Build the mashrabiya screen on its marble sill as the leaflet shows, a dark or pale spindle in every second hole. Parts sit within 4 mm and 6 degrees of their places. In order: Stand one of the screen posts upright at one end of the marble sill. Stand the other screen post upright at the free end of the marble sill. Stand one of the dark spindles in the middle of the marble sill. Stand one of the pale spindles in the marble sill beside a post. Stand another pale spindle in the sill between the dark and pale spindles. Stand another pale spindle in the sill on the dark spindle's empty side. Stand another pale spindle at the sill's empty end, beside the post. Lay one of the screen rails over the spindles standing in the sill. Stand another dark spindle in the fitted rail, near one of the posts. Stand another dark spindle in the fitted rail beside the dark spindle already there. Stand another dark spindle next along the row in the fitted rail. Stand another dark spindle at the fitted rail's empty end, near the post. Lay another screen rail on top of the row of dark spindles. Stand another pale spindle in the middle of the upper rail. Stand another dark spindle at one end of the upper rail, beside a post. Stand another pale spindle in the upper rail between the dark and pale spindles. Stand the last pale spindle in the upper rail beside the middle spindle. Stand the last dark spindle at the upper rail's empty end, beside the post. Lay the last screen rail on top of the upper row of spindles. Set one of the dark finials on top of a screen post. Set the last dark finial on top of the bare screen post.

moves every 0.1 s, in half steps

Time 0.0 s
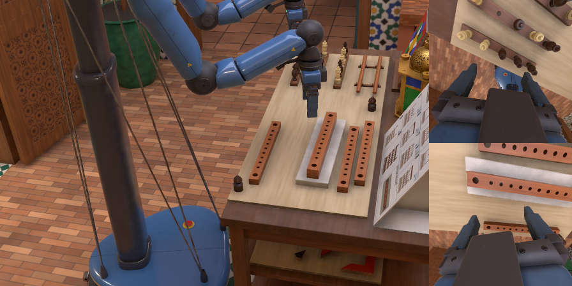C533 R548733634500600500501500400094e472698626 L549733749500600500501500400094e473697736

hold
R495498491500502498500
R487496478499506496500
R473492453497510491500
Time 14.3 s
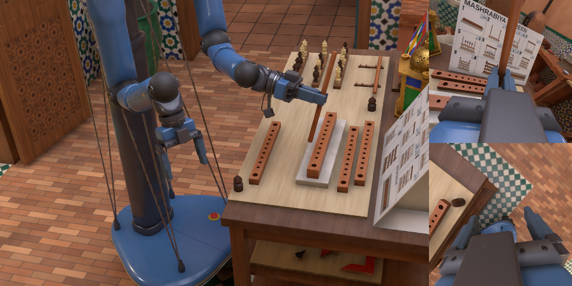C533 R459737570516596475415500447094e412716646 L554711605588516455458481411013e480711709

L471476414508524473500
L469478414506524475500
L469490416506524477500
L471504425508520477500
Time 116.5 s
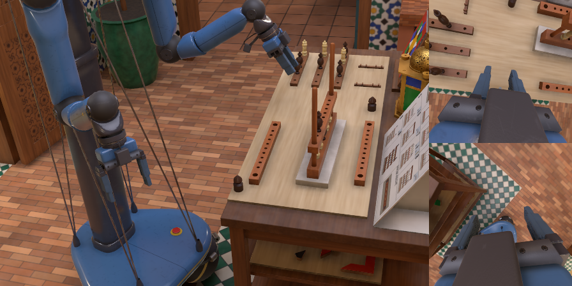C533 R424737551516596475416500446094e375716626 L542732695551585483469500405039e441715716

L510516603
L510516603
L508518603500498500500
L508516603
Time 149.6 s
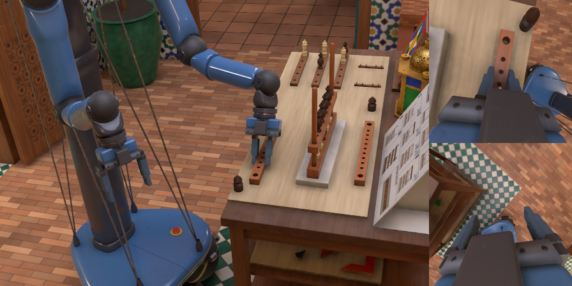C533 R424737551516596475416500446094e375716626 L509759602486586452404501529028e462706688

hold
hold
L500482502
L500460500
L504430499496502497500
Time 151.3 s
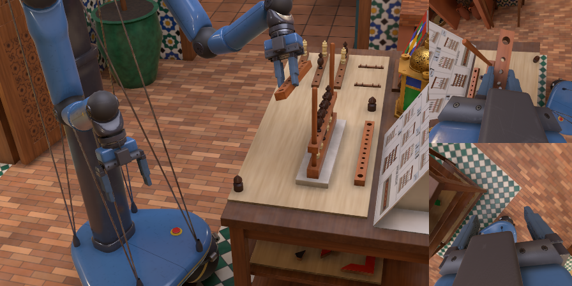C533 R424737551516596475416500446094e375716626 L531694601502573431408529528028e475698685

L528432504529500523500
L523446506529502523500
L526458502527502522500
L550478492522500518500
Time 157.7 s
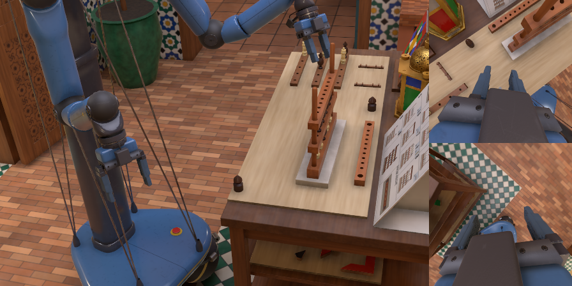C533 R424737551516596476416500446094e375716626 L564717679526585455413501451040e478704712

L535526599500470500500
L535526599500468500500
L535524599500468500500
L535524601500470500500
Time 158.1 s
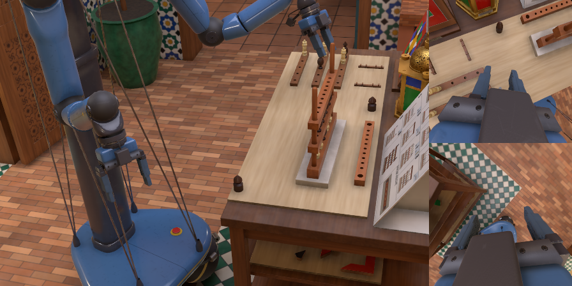C533 R424737551516596475416500446094e375716626 L572723701536585462427500432040e477704719

L535524601500470498500
L535524601500468498500
L537524601500468500500
L537524601500470500500
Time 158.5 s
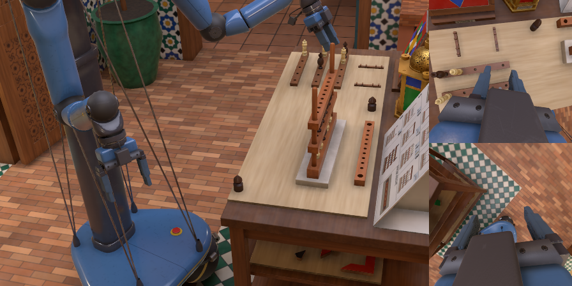C533 R424737551516596475416500446094e375716626 L580729724544585471445500417040e479703726

L535524601500470498500
L535526601500468498500
L534534594500470500500
L530546582500474500500
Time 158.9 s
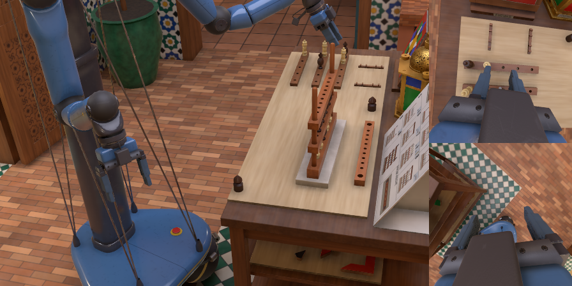C533 R424737551516596475416500446094e375716626 L587736745549585481465499406040e482700733

L521550558502482500500
L510544528502492500500
L503528509
L500512500500498498500
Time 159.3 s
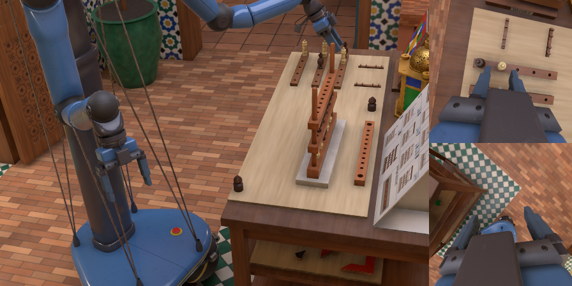C533 R424737551516596475416500446094e375716626 L589744751550585484470500404040e484698735

hold
hold
hold
hold
L505510497
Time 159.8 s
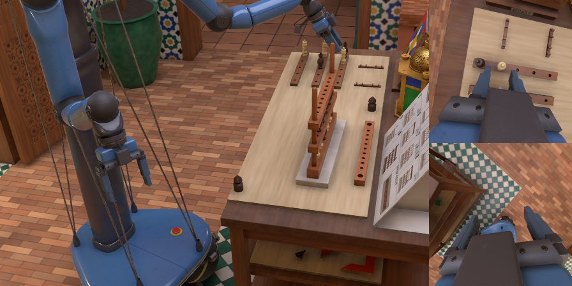C533 R424737551516596475416500446094e375716626 L589744751551585485471500404040e484699735

L511522494
L520534491
L522540491
L519536493
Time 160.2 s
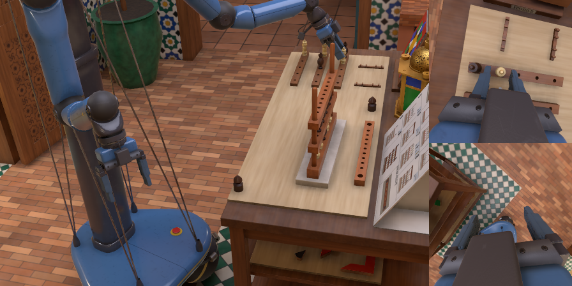C533 R424737551516596475416500446094e375716626 L593751749551585485471500404040e487696735

L515524496
L509512497
hold
L498500500
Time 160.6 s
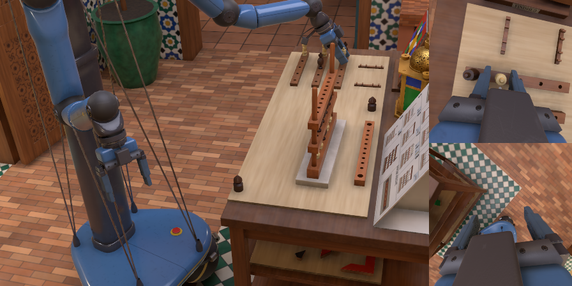C533 R424737551516596475416500446094e375716626 L595755749551585485471500404040e490694735

L498500500500500500460
hold
hold
hold
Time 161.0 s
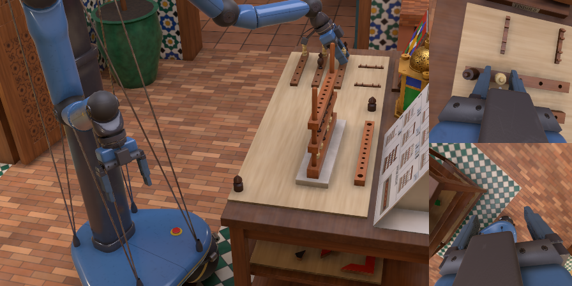C533 R424737551516596475416500446094e375716626 L595755749551585485471500404033e489694735

hold
hold
hold
hold
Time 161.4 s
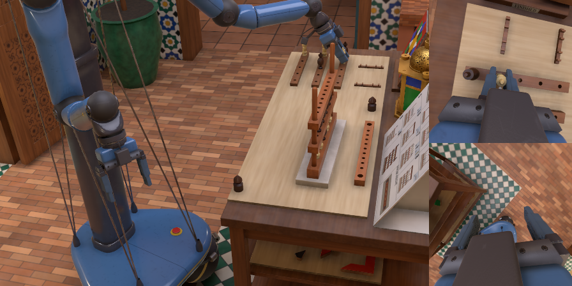C533 R424737551516596475416500446094e375716626 L595755749551585485471500404020e489694735

hold
hold
L500484500
L498462498
L492434485500500502500
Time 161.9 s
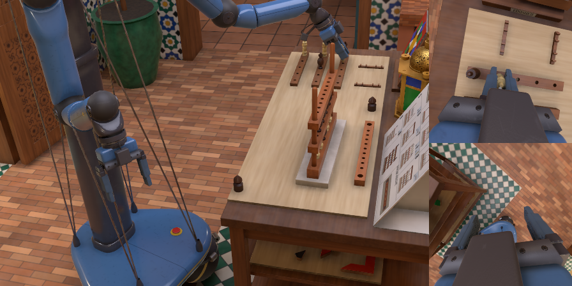C533 R424737551516596475416500446094e375716626 L595749748551585485471500404017e489695735

L485416465
L475426437500502502500
L465448413502502502500
L459462402501500504500
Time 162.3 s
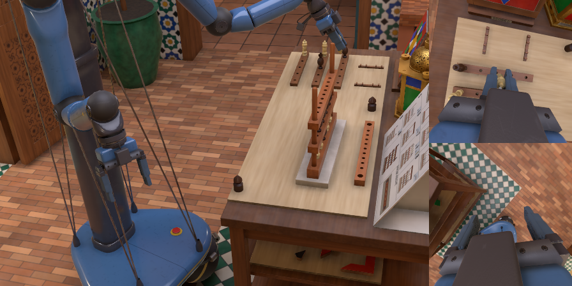C533 R424737551516596475416500446094e375716626 L589735733549586485470501404017e484700729

L457468398
L457470398499502504500
L459470400
L459468400501502504500
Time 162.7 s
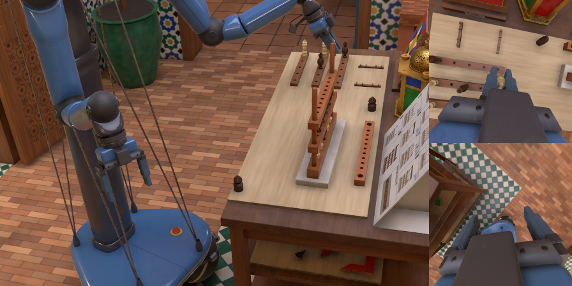C533 R424737551516596475416500446094e375716626 L579728711547587485470500405017e477704720

L457468398
L459468398499500504500
L457470400499500504500
L457470400501502504500
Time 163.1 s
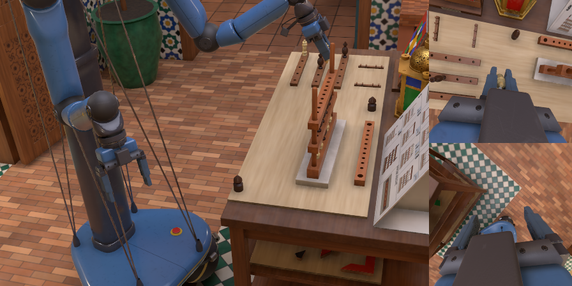C533 R424737551516596475416500446094e375716626 L570721689545588486470500405017e474706711

L459470400
L459468400499502504500
L457468400
L459468400501500504500
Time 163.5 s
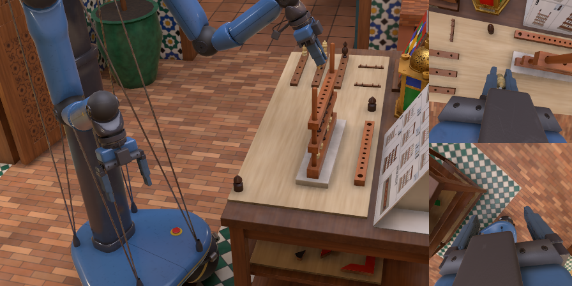C533 R424737551516596475416500446094e375716626 L561714667543589486469500405017e474705702

L459468402501500504500
L459468400501502504500
L459470400
L457470400499500504500
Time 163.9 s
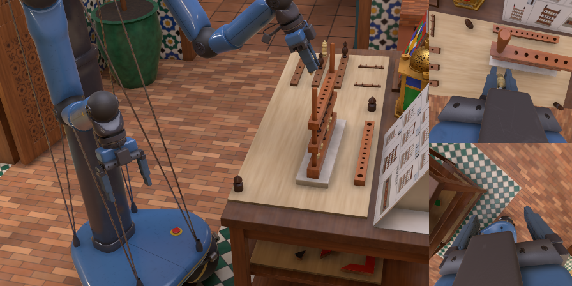C533 R424737551516596475416500446094e375716626 L552708645540591487469500405017e475701691

L459468402499500504500
L469472400501502504500
L486478399
L521492408
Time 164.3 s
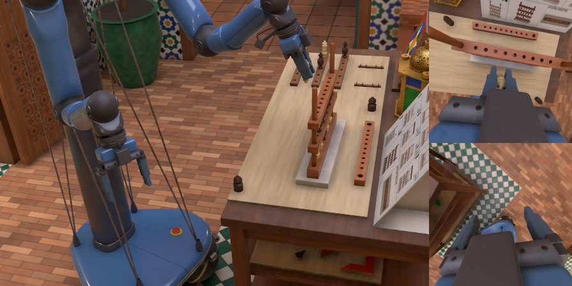C533 R424737551516596475416500446094e375716626 L547702623538592488468501405017e476694678

L550504425
L554510452
L542510478
L525506494
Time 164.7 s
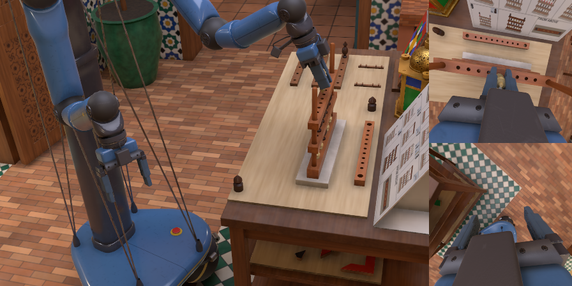C533 R424737551516596475416500446094e375716626 L557704613538592488468500405017e482685671

hold
L500498502500500500500
hold
L500502502
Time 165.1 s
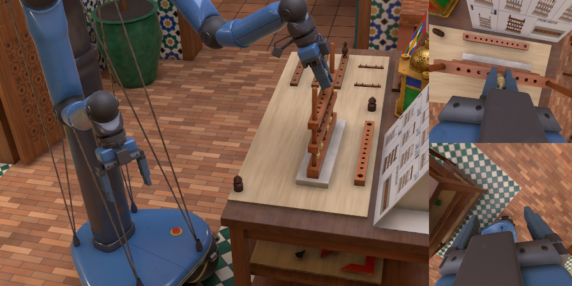C533 R424737551516596475416500446094e375716626 L557704613538592487468500405017e483684671

L500508502
L500514502
L500516502
L500516500
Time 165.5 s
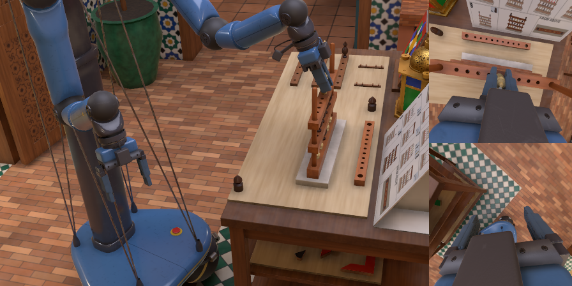C533 R424737551516596475416500446094e375716626 L557707614538592488468500405017e482685671

hold
L500502500
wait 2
L500500500500500500512
hold
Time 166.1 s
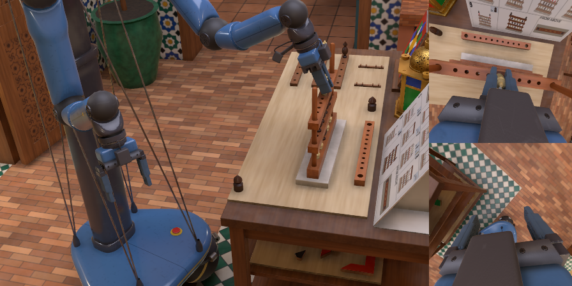C533 R424737551516596475416500446094e375716626 L557708613538592487468500405017e482686671

hold
hold
hold
hold
L491494505
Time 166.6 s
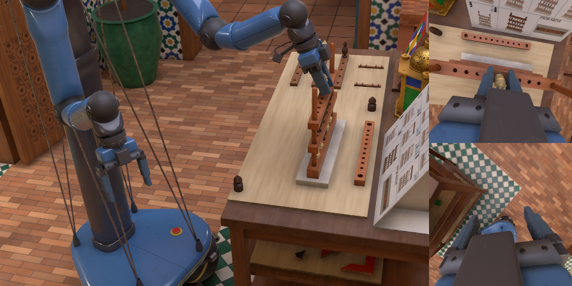C533 R424737551516596475416500446094e375716626 L557708613538592487468500405029e482686671

L476486508
L457476517
L435462528
L438466549500500500510
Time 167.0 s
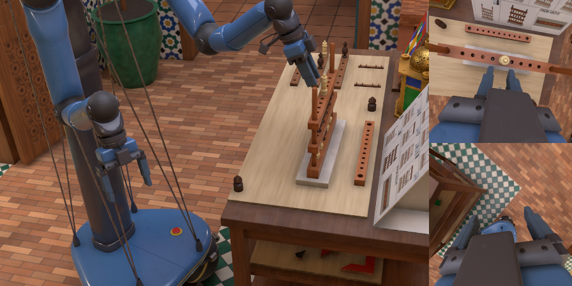C533 R424737551516596476416500446094e375716626 L547702618538592487468500405029e478690673

L460486573500500498500
L488510591498500498500
L510526603498500498500
L522534607500498498500
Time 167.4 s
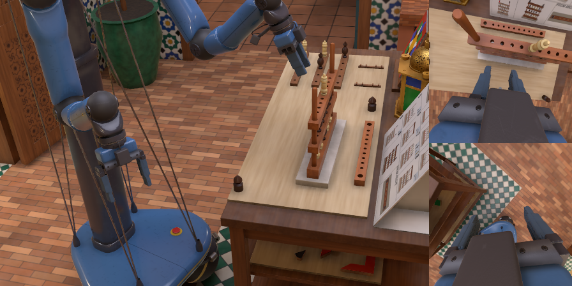C533 R424737551516596476416500446094e375716626 L545705639540591486468500405039e473699685

L522534603500498498500
L522534603500500498500
L522532603501500496500
L520534604499498496500
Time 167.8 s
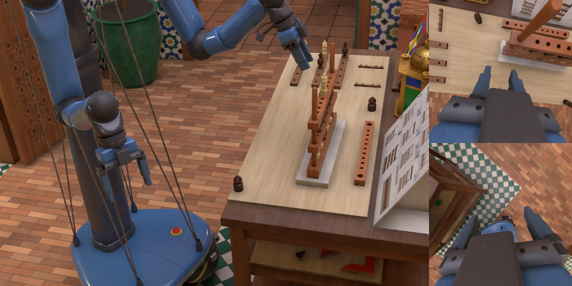C533 R424737551516596476416500446094e375716626 L550712661542590486468500405039e469706698

L520534602499498496500
L522534603
L524534605501498496500
L522534603
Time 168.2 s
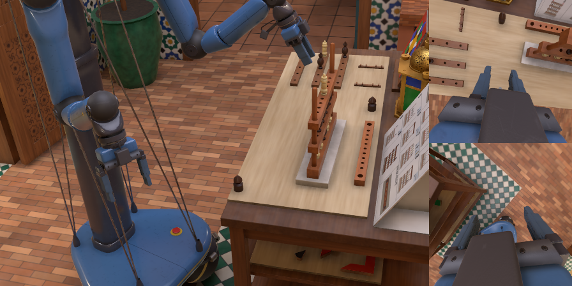C533 R424737551516596475416500446094e375716626 L555720685544588486469500405039e464710709

L522532603499500496500
L522532603499500496500
L520534602
L522532603501498496500
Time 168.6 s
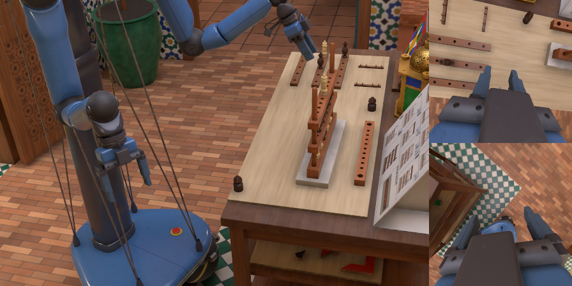C533 R424737551516596475416500446094e375716626 L560727707546587485469500405039e461711717

L522532603499498496500
L522534603
L522532603501498496500
L521536600501498496500
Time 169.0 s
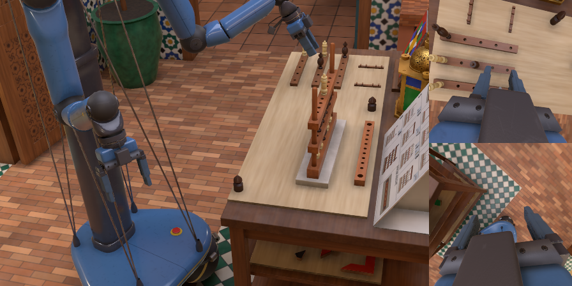C533 R424737551516596475416500446094e375716626 L565735730549586485470500404039e462711723

L519542596501498496500
L516542575
L509536544500500498500
L503526519
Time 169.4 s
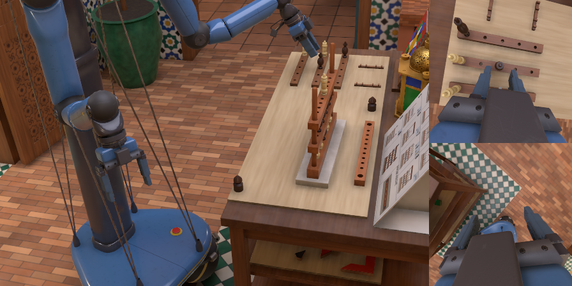C533 R424737551516596475416500446094e375716626 L567744744550585484470500404039e464710728

hold
hold
hold
L500500500
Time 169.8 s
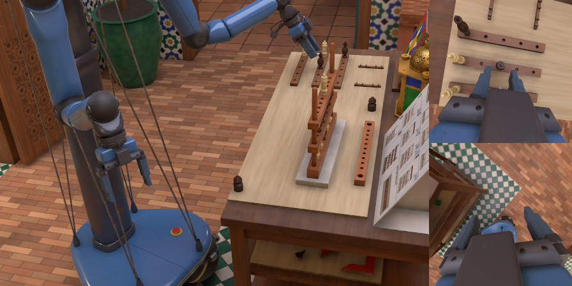C533 R424737551516596475416500446094e375716626 L567744744550585485471500404039e464710728

L504506501
L511516498
L517528495
L522538491
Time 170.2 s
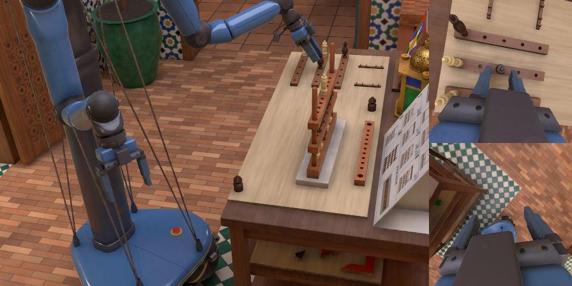C533 R424737551516596475416500446094e375716626 L570749743550585485471500404039e465709728

L524538492
L519530495
L511518498
L504506499
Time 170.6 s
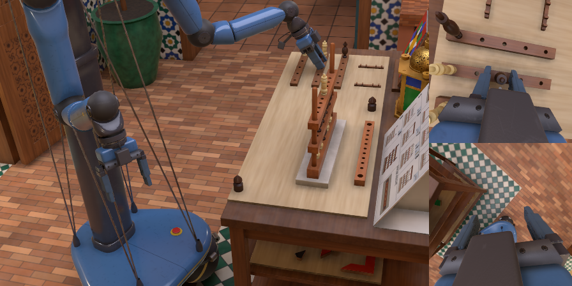C533 R424737551516596475416500446094e375716626 L574755742550585485471500404039e468708728

hold
hold
L500498500500500500461
L500500500
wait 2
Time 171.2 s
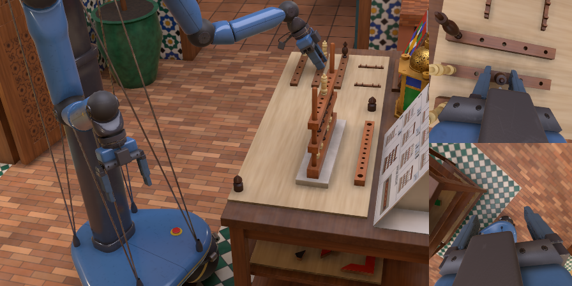C533 R424737551516596475416500446094e375716626 L574755742550585485471500404039e468708728

hold
hold
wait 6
L498498500
hold
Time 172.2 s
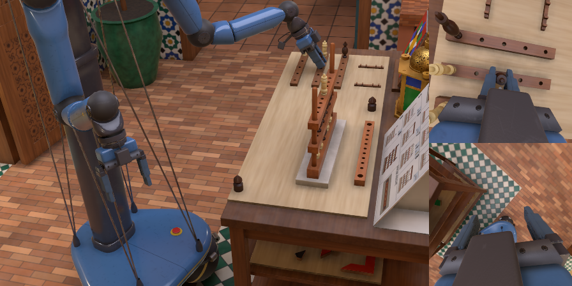C533 R424737551516596475416500446094e375716626 L574755742550585485471500404022e468708728

hold
hold
L500482500
L498460498
L495434483
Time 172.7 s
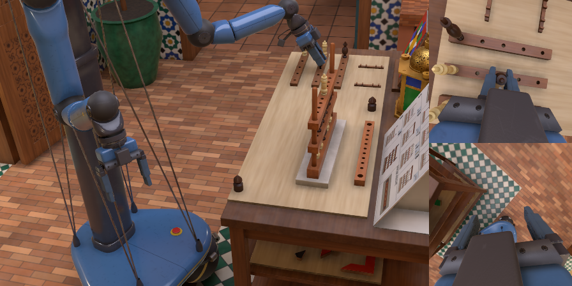C533 R424737551516596475416500446094e375716626 L574751742550585485471500404022e468708728

L490420464500502500500
L482430436500504500500
L476452411498506500500
L472466398498508500500
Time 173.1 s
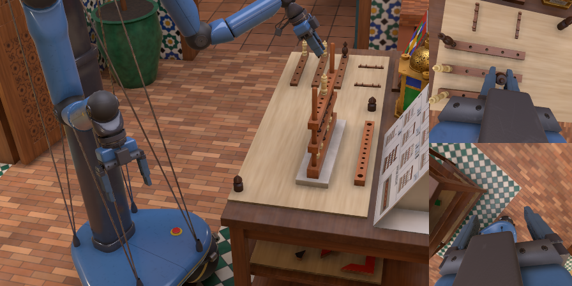C533 R424737551516596475416500446094e375716626 L570736729550585483468500405022e465710724

L470470396500510500500
L470472396500508502500
L472470396500508502500
L470472396500508500500
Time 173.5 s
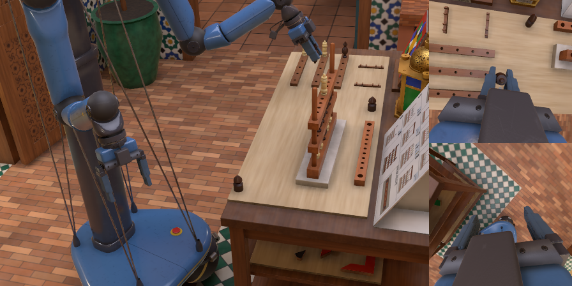C533 R424737551516596475416500446094e375716626 L563729706549585481463500407022e461711718

L470472396498508500500
L470470396498510500500
L472470396500510500500
L472472398500508502500
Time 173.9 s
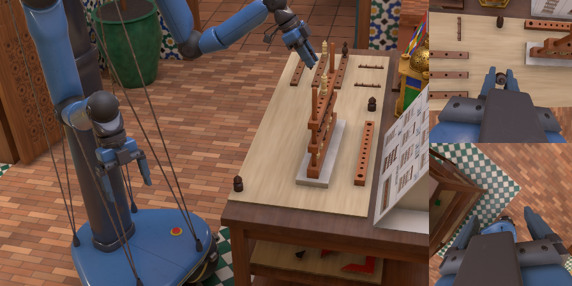C533 R424737551516596475416500446094e375716626 L557723683548585478457501410022e460711712

L470472398498508502500
L470470396498508500500
L470470396500508500500
L470470396500508500500
